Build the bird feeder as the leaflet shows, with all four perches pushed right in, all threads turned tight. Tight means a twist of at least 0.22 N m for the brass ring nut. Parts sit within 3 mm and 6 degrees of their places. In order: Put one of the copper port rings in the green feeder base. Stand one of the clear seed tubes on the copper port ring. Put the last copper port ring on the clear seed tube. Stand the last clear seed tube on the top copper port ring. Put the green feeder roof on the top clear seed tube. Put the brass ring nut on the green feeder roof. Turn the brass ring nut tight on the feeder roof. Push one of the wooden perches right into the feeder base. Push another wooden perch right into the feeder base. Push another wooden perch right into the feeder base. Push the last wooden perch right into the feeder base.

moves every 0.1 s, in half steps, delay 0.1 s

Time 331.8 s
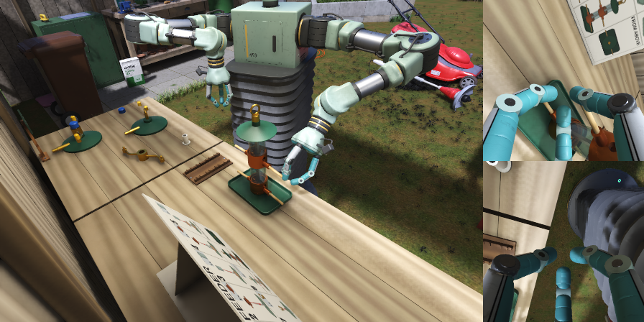C538 R471629510500600500588500548018t500483647i515509647m486508646e403558526 L524637402446571454450429450017t500517646i515492647m486492646e619572453

L560454495508498490500t500516500i511493500m488493500
L556456505516496482500t500520500i518490500m482489500e516454514
L548468512522494474500t500518500i517490500m483490500e496450502
L542482514526492470500t500510500e484456494
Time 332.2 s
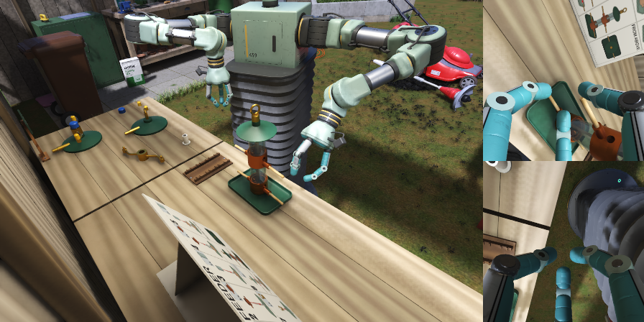C538 R471629511500600500588500548018t500483647i515509647m486508646e403558526 L532632402450574456447433448042t500532647i524486647m476486647e624568457

L540496512528490468500e474460488
L540504512530490468500
L542506510530490468500
L542508510532490468500
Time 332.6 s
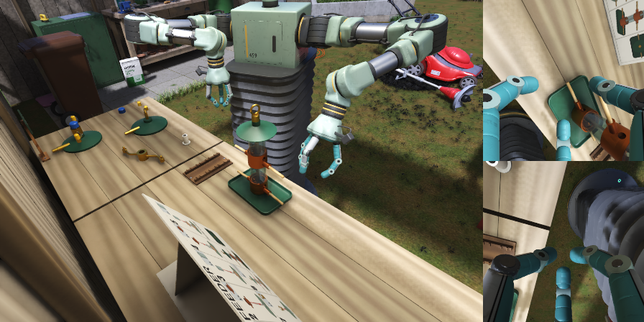C538 R470629510500600500588500548018t500483647i515509647m486508646e403558526 L540631404466588467440452436066t500541647i535480647m465480647e621561456

L542510510532492468500e460490478
L540510508532492470500
L542506508532492470500
L540502508530492472500
